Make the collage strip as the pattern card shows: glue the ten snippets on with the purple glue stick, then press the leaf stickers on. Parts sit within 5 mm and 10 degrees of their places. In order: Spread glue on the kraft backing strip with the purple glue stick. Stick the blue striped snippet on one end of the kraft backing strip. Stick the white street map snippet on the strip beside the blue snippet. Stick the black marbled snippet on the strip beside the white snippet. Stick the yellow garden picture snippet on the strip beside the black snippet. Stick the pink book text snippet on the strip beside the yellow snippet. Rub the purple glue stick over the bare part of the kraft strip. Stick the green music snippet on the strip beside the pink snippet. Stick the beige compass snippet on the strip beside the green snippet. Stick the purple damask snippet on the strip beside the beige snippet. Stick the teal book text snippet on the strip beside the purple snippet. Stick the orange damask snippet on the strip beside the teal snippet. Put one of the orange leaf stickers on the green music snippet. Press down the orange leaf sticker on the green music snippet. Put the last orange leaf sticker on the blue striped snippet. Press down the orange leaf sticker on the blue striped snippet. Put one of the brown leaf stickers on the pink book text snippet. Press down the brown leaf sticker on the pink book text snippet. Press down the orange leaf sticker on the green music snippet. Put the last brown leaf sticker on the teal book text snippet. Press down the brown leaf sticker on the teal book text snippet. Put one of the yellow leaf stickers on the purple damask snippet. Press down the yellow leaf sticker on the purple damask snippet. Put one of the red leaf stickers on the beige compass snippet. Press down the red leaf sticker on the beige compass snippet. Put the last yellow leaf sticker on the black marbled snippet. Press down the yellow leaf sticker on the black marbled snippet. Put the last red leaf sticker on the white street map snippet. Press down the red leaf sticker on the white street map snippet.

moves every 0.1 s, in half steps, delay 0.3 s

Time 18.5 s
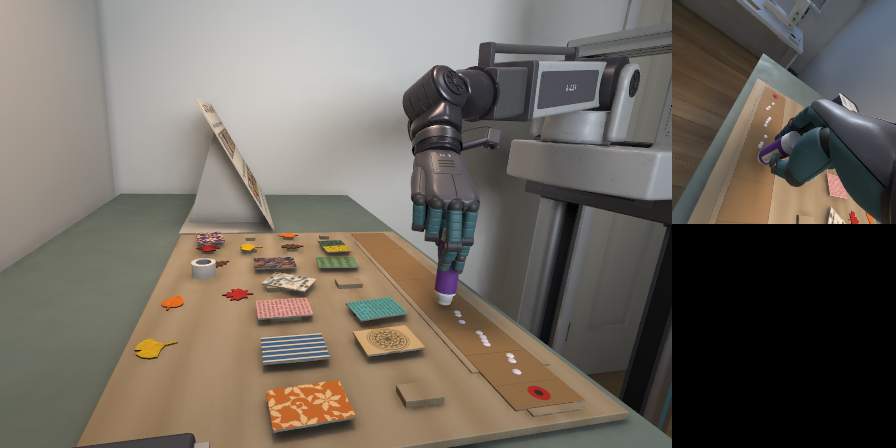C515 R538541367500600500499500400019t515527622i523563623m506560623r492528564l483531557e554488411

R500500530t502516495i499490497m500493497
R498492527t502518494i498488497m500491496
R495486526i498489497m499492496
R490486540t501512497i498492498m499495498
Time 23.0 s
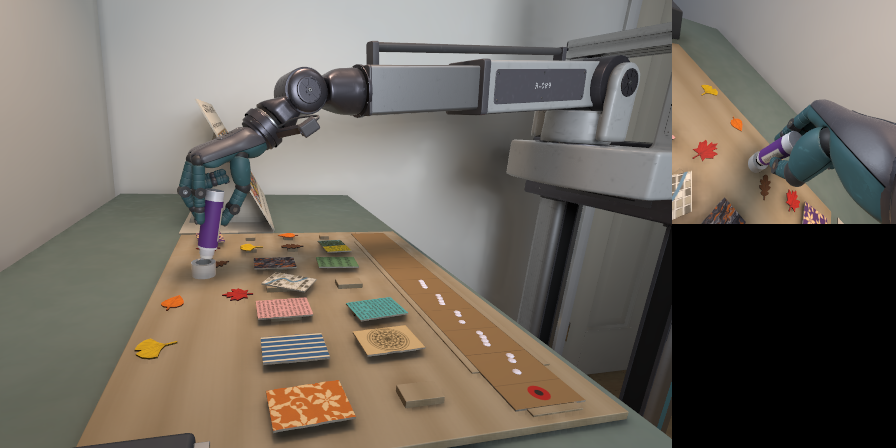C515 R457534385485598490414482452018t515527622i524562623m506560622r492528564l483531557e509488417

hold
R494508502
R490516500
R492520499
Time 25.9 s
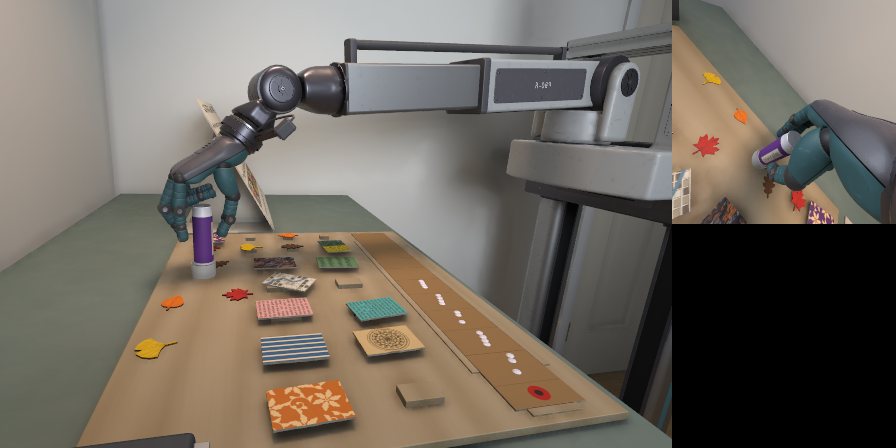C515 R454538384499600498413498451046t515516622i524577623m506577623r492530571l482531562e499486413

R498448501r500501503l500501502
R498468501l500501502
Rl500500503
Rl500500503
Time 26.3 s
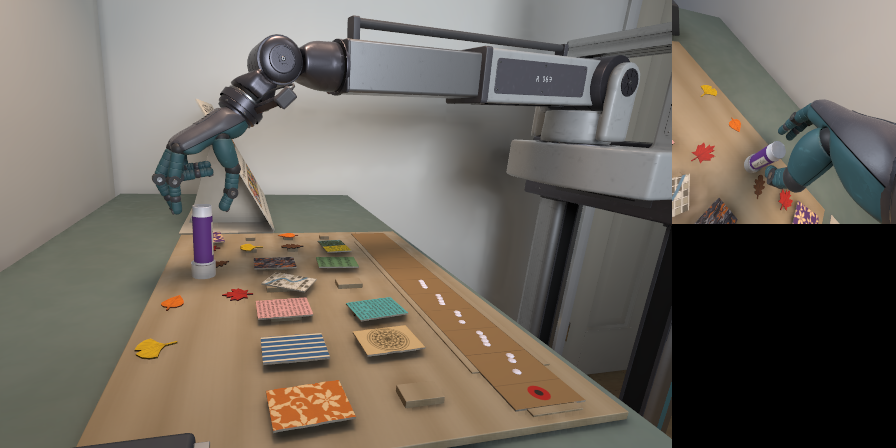C515 R454528384499600498413498451050t515514622i524580623m506580623r491531576l482532567e499479413

Rl500500502
hold
Rt500498501i499504500m500496499
Rt500490501i497512499m499485496
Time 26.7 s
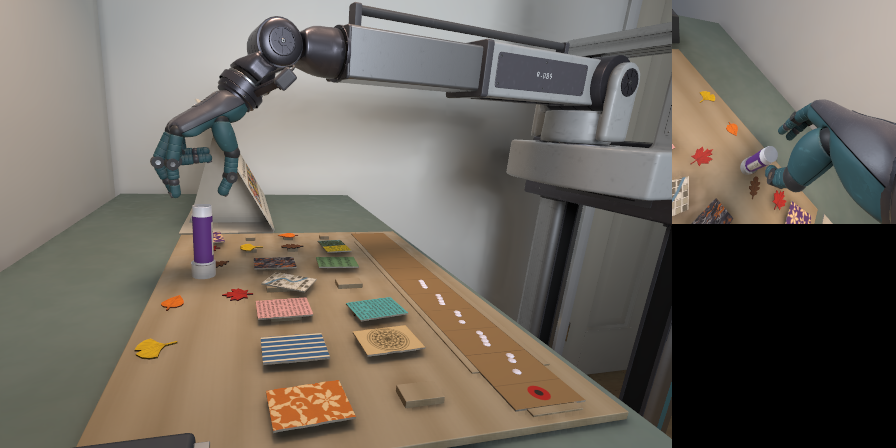C515 R454524384499600498413498451050t515515622i524580623m506580623r491532579l482532570e499475413

Rt500482501i495519497m499471483
Rt500479499i494519496m500464470
Rt500484499i495512497m501472470
Rm501486481
Rm501495492
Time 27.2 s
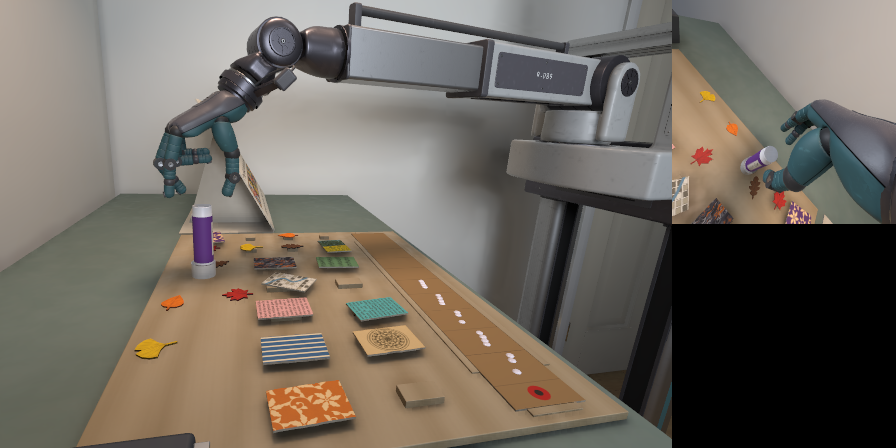C515 R454524384499600498413498451059t515502623i520595621m505557613r491532579l482532570e499475413

Rm500499497
R502500499500498500500t500502500i499499501
R510506487500490500500t500506500i499496502
R521514474500480500500t500509500i499493502
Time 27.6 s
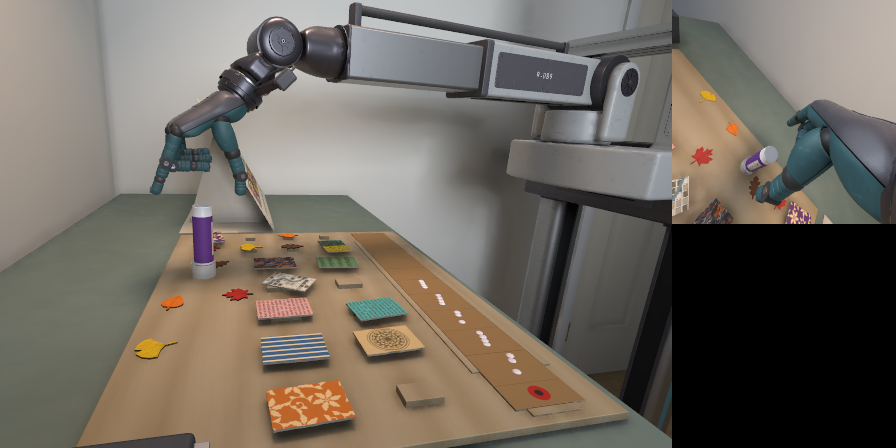C515 R454524384499600498413498451065t515490622i516603619m506537588r491532579l482532570e499475413

R533522457500466500500t500510500i500491503
R543526445500456500500t500509499i500490501
R554532432500446500500t500510493i500489493
R560538424500440500500t500511488i500490489
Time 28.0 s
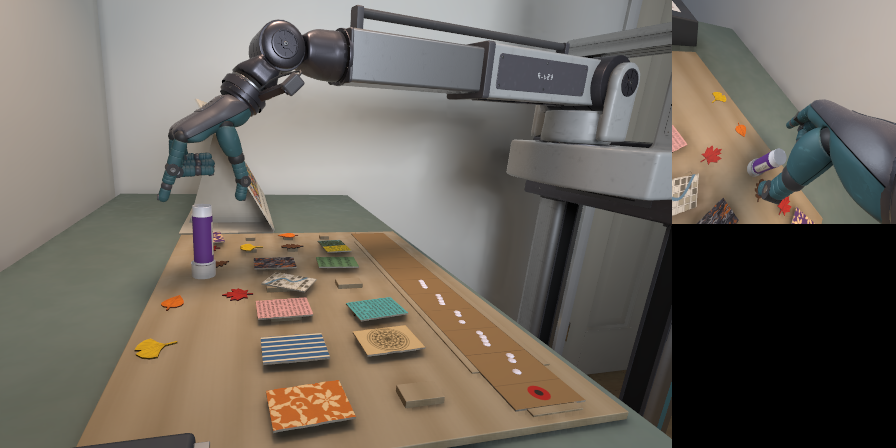C515 R458527378499600498420498440053t515498622i515596621m506537587r491532579l482532570e501477411

R563540417500436500500t500509487i500496493
R563540417499434498500t500502496i500497493
R564540416499434498500t500503496i500497495
R564540416499434498500t500503499i500496500r500500499
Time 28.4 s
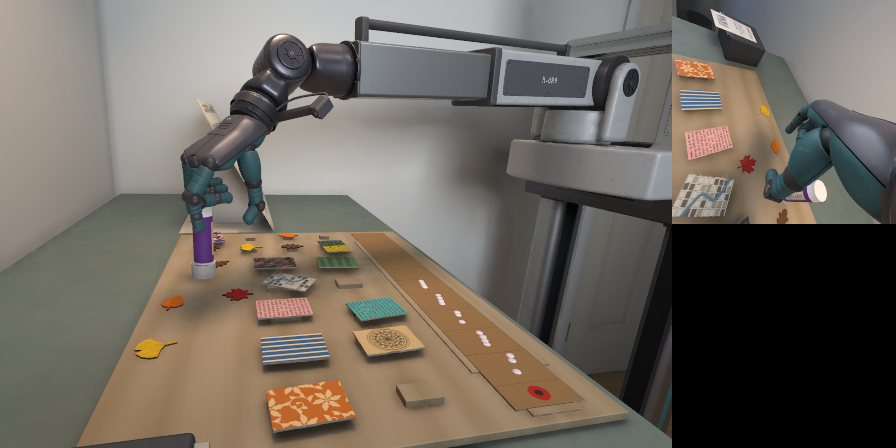C515 R471534363499600499451498413033t515512612i515584613m506537587r491532579l482532570e503484403

R564538419499436498500t500511497i501490500m500498497r500499496l501500498
R559540425499440498500t500500499i500500499m500499500r500500499l500500501
R548542438499450498500t500504500i501495497m500499499r500499498l500500499
R533544455499464498500t500496499i500505497m500501502r500500501l500500502
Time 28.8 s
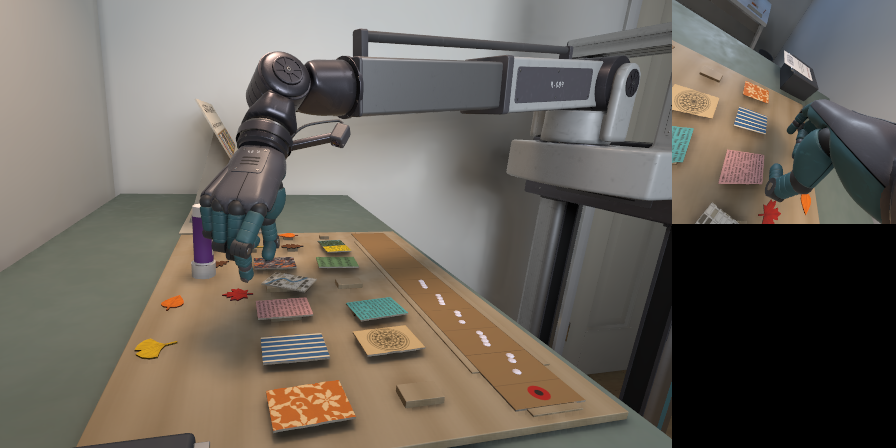C515 R484542346500600499496499400025t515517609i515578611m506536586r491531578l482532570e502491389

R519544475499480498500m500501501
R507540492500492500500
R502522499i500501500
R500508500
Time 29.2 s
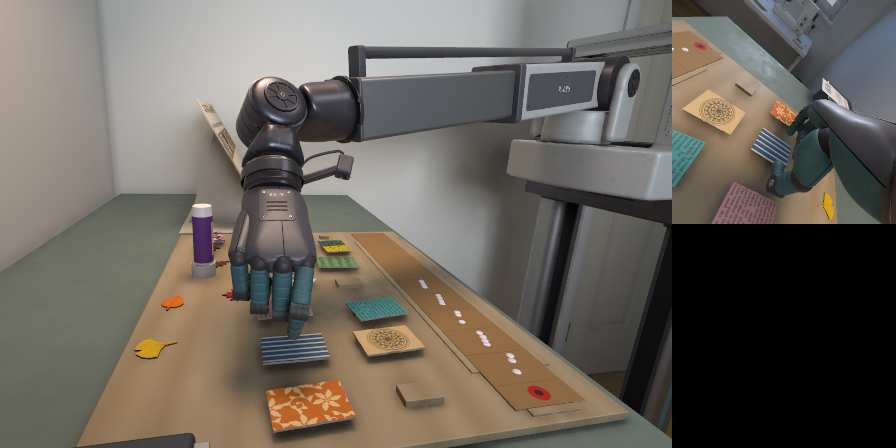C515 R492552336500600499523498403026t515517607i516579607m506536587r491531578l482532570e501499378

hold
hold
hold
R498508504
R497516502
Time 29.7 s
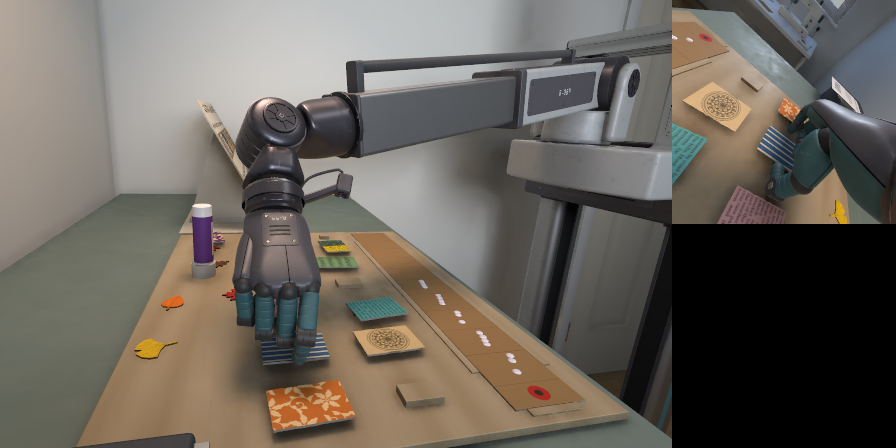C515 R492555335500600499524499403028t515515607i516580607m506536587r491531578l482532570e501501377

R497518502
R498512501
R500508503
hold
Rt501498501
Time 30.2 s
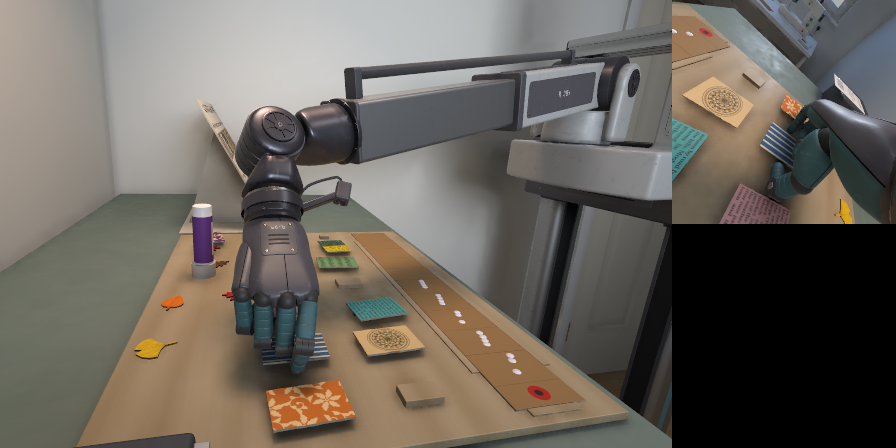C515 R492557335500600499524499403027t515516607i516580607m506536587r491531578l482532570e501504378

hold
R498506501
R498500501499500498500t502498501
R500492503
R498492504t502498501
hold
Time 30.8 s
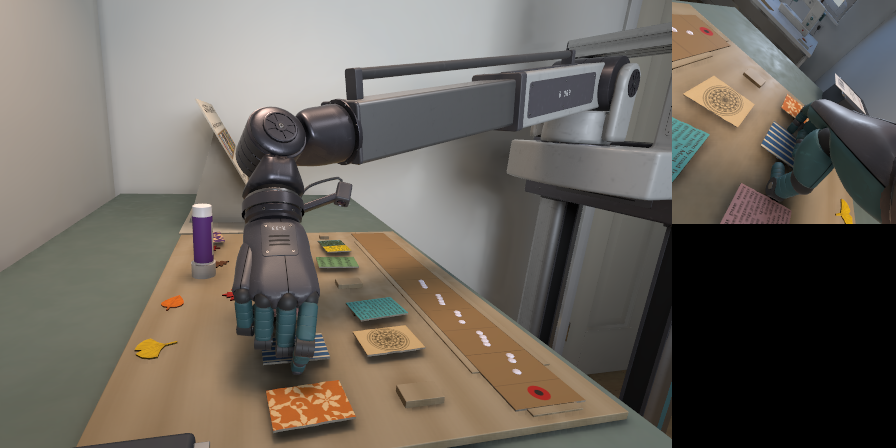C515 R492557336500600499524499403027t515516607i516580607m506536587r491531578l482532570e501504377

R498498501t499500500
Rt499501499
Rt499502499i500499498
Rt501505498i501495498
Rt501505498
Rt501505498i501496499
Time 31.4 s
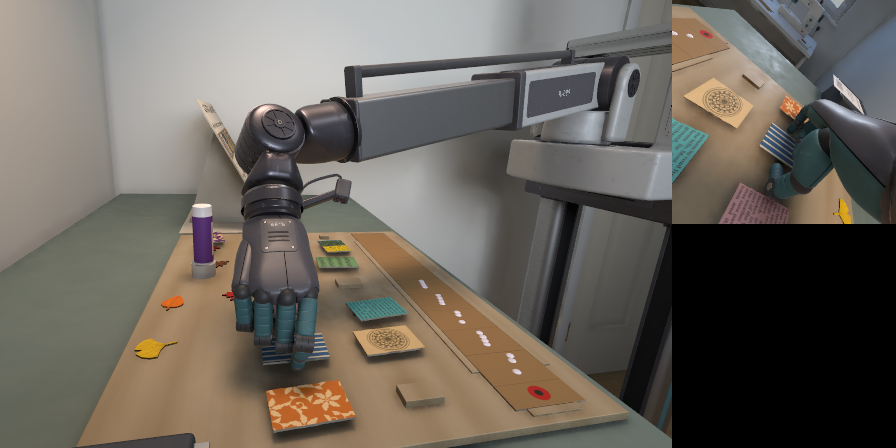C515 R492556336501600499523498403028t516515607i516580607m506536587r491531578l482532570e501503378

Rt500504498i500495500
Rt500504499i500495500
Rt500501500i500499500
Rt500503500i500498499m500499498r500500498l501500499
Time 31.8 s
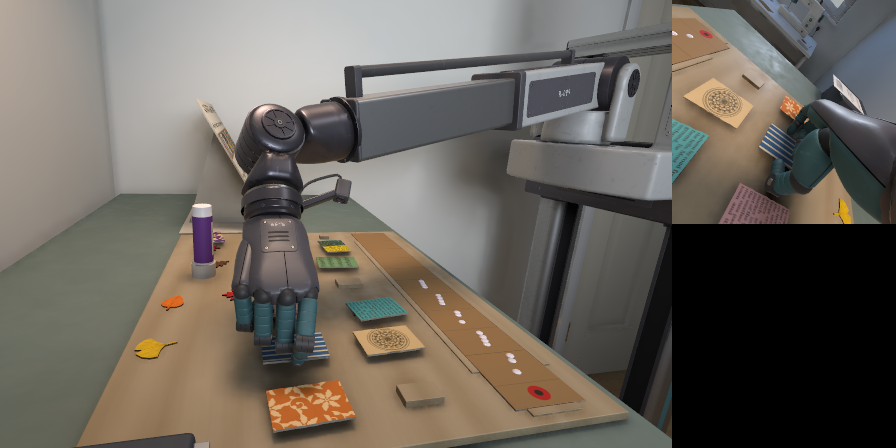C515 R492556336501600499523498403020t517520605i517576605m506536587r491531578l482532570e501503378

Rm500498496r500499496l501500497
Rt500504499i500496499m500498496l502499496
Rm500498496r500499496l501499496
Rm501498496r500499496l501499496
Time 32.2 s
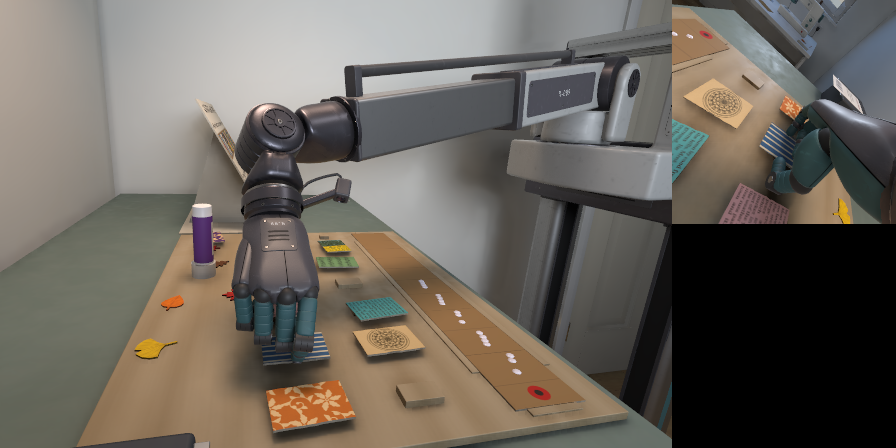C515 R492556336501600498523498403018t517522605i517574605m506536586r491531578l482532570e501503378

Rm501499496r500499496
Rm500499496r500499496l501500498
Rm500500497r500499496l501501498
hold
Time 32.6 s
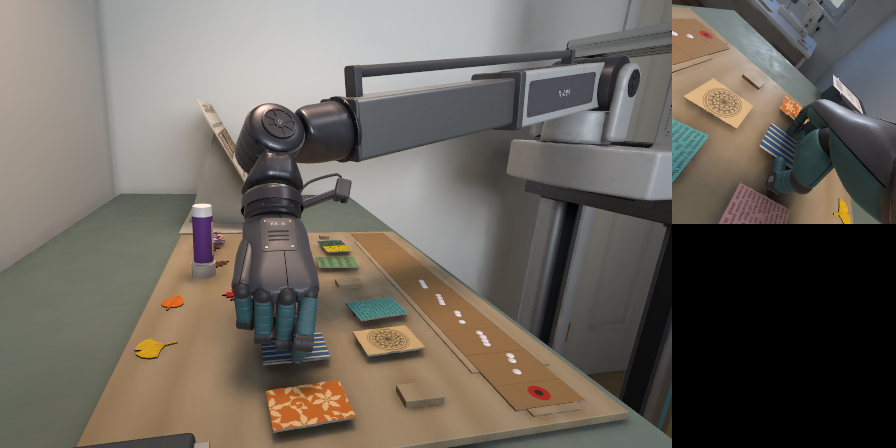C515 R492556336501600498523498403016t517522605i517574605m507533580r492530573l483530564e501503378

Rm500500498r500500497
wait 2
R506486501
R516472501
R540474500
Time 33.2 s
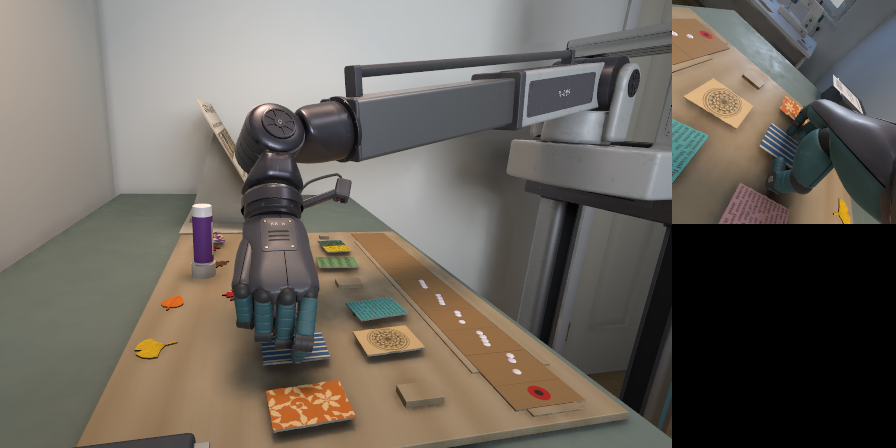C515 R492556336501600498523498403016t517522605i517574605m507533576r492529569l483531561e501503378

R566484500
R590494500
R603496500
R610498499
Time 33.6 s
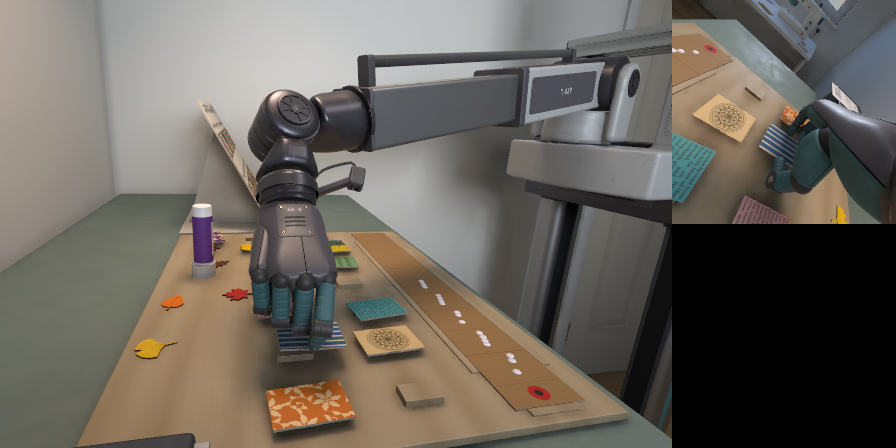C515 R500552335500600498523498403016t517522605i517574605m507533576r492529569l483531561e509499378

R610500499
R606500497
R600500497
R589498498
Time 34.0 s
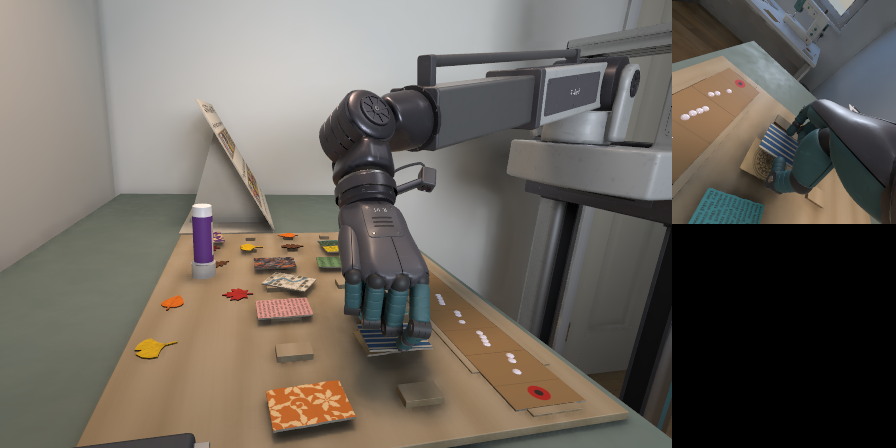C515 R522551335500600498523498403016t517522605i517574605m507533576r492529569l483531561e530498380

R574500499
R554506499
R536512501
R518510501
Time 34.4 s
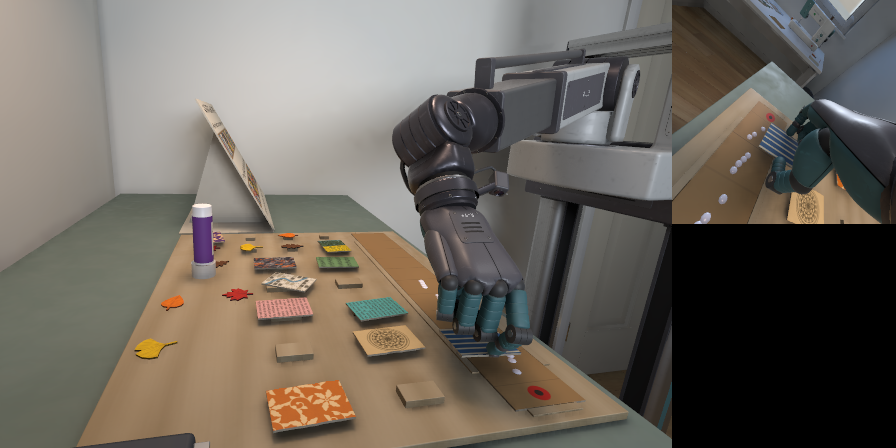C515 R542552335500600498523498403016t517522605i517574605m507533576r492529569l483531561e548498380

hold
hold
hold
R497498500500502500500
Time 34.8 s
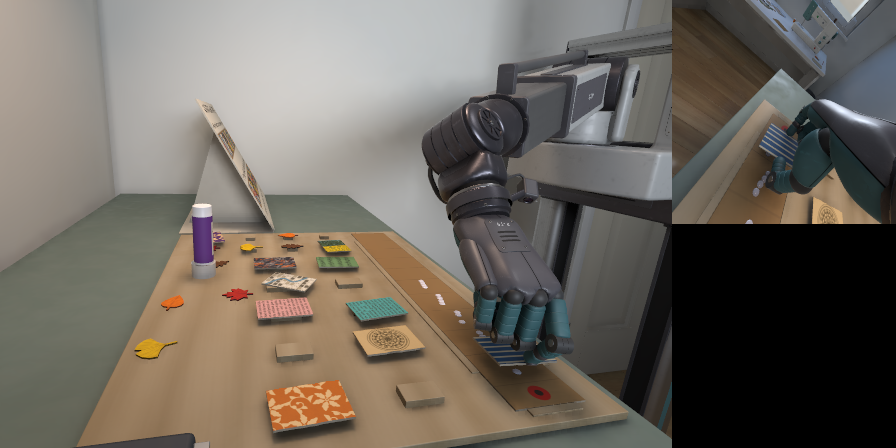C515 R547553335500600498523498403016t517522605i517574605m507533576r492529569l483531561e552499381

hold
R498500501
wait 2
R496508501
R493516498
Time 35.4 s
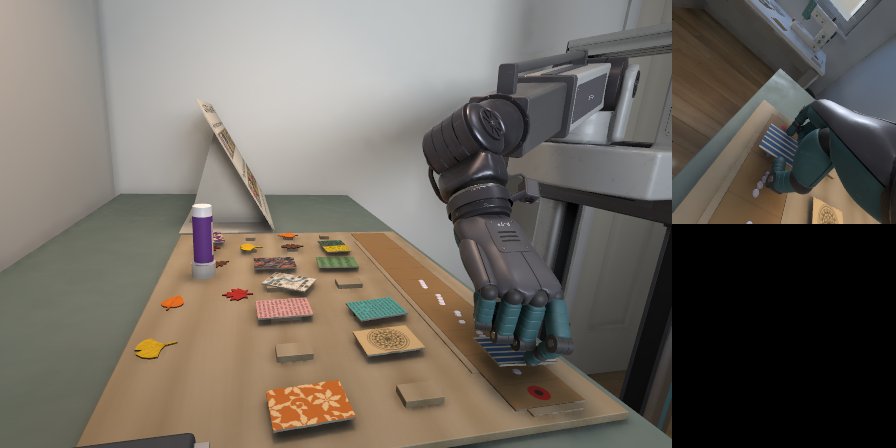C515 R547553335500600498523498403016t517522605i517574605m507533576r492529569l483531561e552499381

R495516496
R497512500
hold
hold
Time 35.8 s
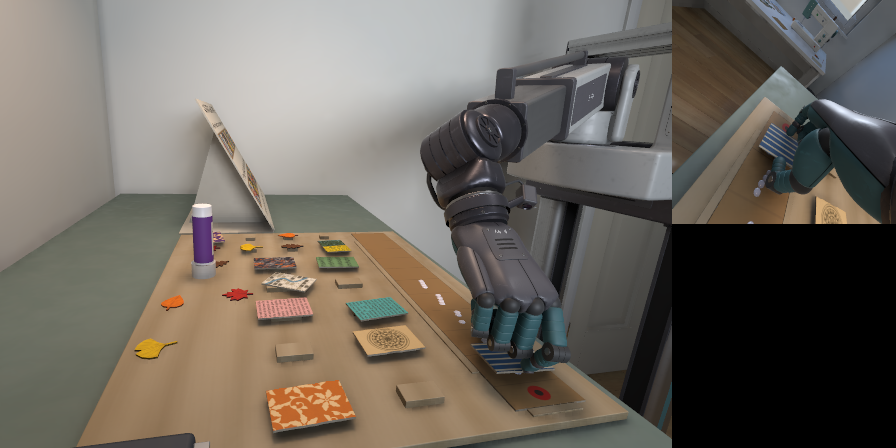C515 R546556334500600499523498403016t517522605i517574605m507533576r492529569l483531561e552501380

hold
Rt500502499i500498499
Rt500499500i500499500r500500501
Ri500501500r500500501
Rt500499501r500500499
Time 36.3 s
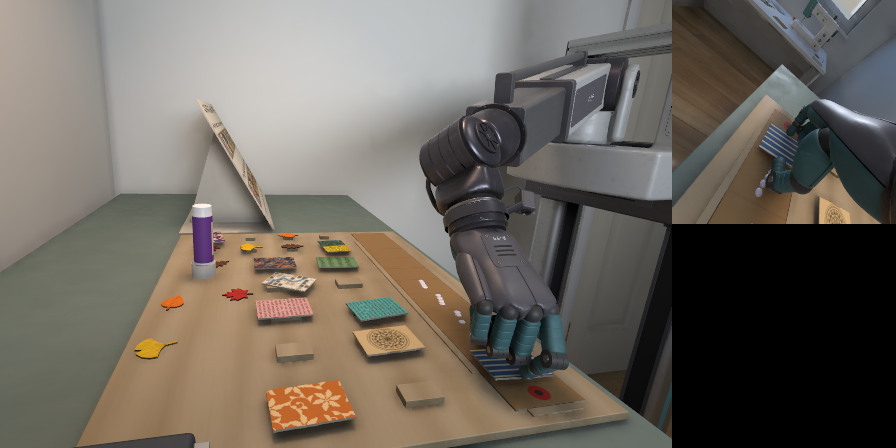C515 R546557334500600498523498403016t517522605i517574605m507533576r492529569l483531561e552502380

Rt500499501i500503500m500500501r499500500l500500501
Rt499495502i499505500m500502506r500501503l499500504
Rt499494502i499505502m500502508r499502504l500500505
Ri499504502m500503508r500502504l500500505
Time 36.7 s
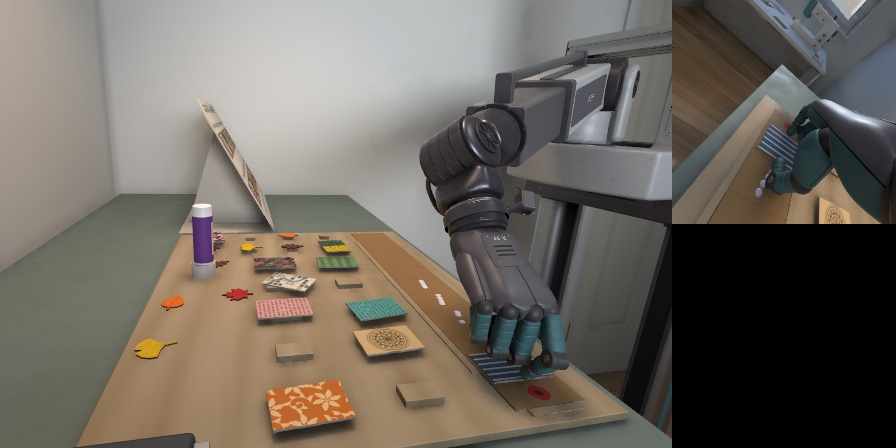C515 R546557334500600498523498403018t517521605i517575605m507533576r492529570l483531561e552502380

Rr500501503l500500504
Rm500501503r500500502l500500503
R497492502t500499500r500500502
R495476504l500501502
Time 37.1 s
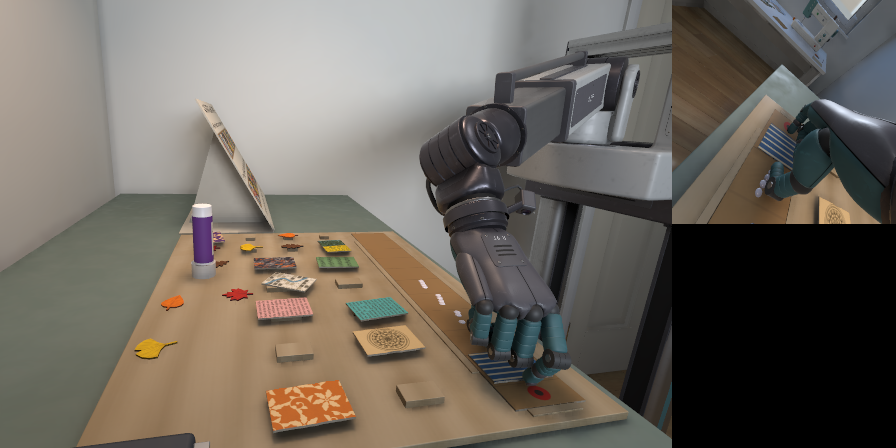C515 R546557334500600498523498403027t516516607i516580607m507535584r492531575l483531566e552502380

R481470515500504500500
R459474529500510500500l500501502
R438484544500514500500
R422492556500518500500m500501501
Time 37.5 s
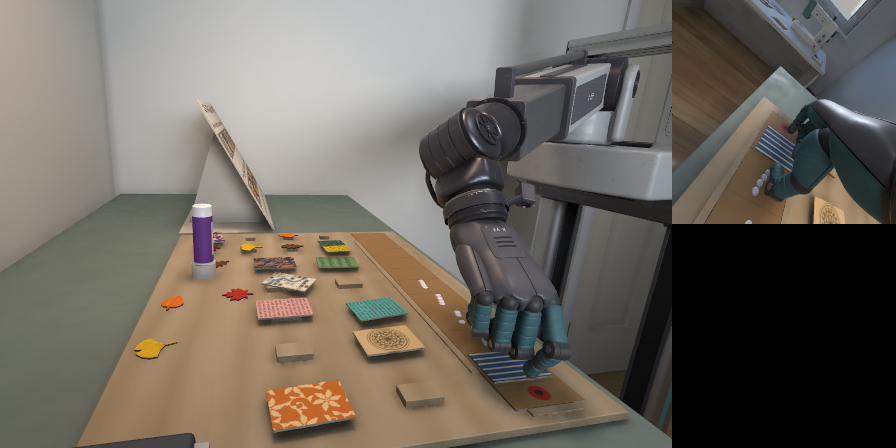C515 R545553335500600498522498402028t516515607i516581607m507536586r492531578l482531569e551499381

R413498561500520500500
R410500563500522500500
R408500564500522500500
R410500566500522500500
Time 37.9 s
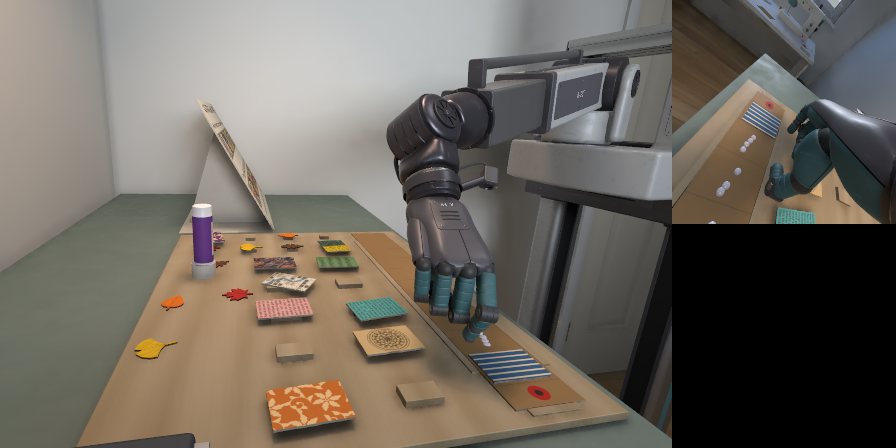C515 R530551345500600498510498400029t516515607i516581607m507536587r492531578l482532570e541497391

R410500566501524502500
R410500566501524502500
R411500565500522500500
R414500562500520500500
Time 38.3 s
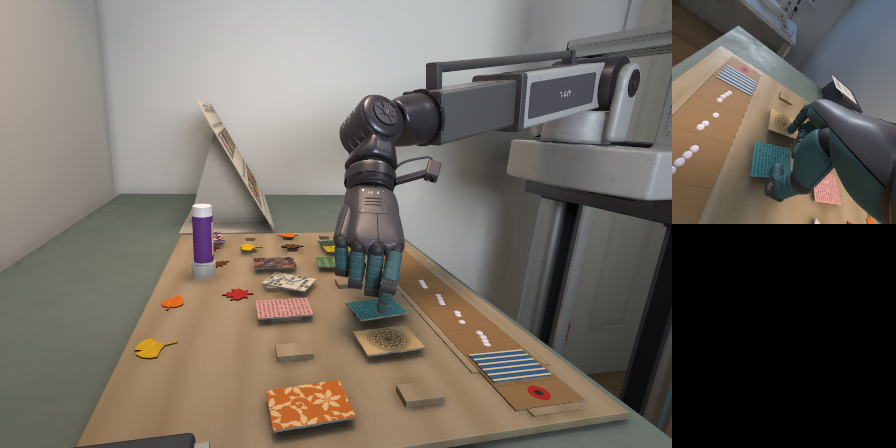C515 R511551359500600498493498400029t516515607i516581607m507537587r492531578l482532570e529498402

R422500556501520502500
R432502549501516502500
R449510536501512502500
R467520523500508500500
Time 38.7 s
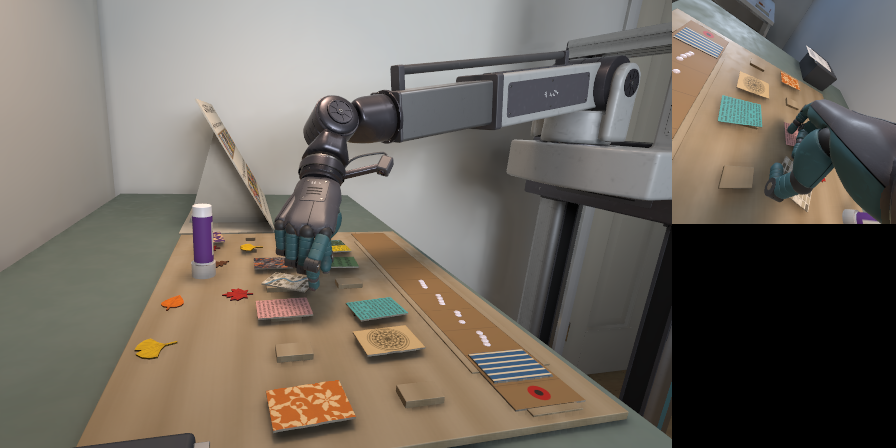C515 R494551371500600498478498402029t516515607i516581607m507537587r492531578l482532570e517498413

R484520512
hold
hold
hold
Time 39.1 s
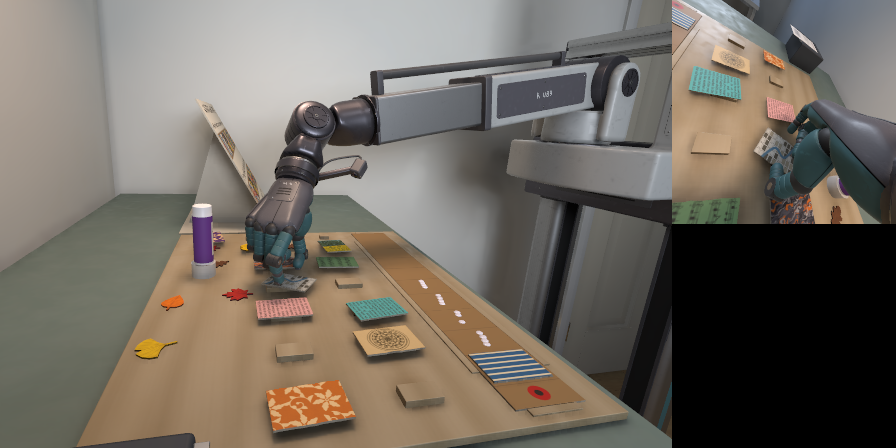C515 R486554376500600498472498404029t516515607i516581607m507537587r492531578l482532570e511500417

hold
R498500501
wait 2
R501508502t501504499i501497498
R503514500t501505498i501495498
Rt501505498
R500504500t500504498i500497499
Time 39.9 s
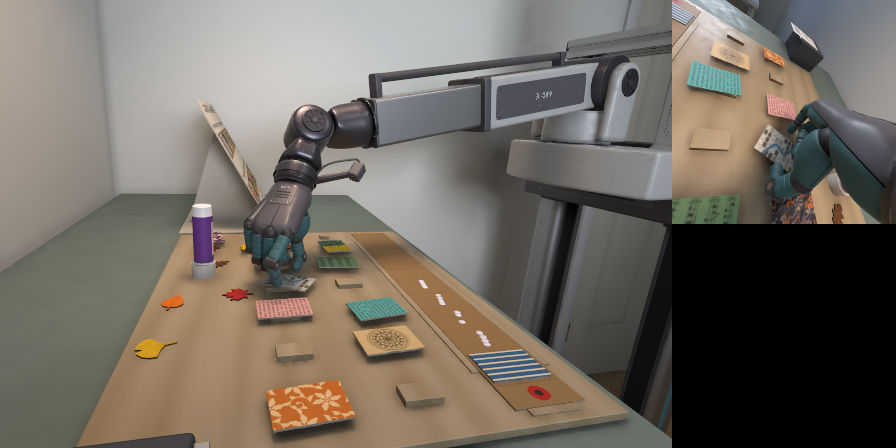C515 R486554376500600498472498404029t516515607i516581607m507537587r492531578l482532570e512501417

Rt500504498i500495499
Rt501504499i501495500
Rt500501500i500498499m500499499
R498500501t500503500i500498499m500498496r500499496l501500498
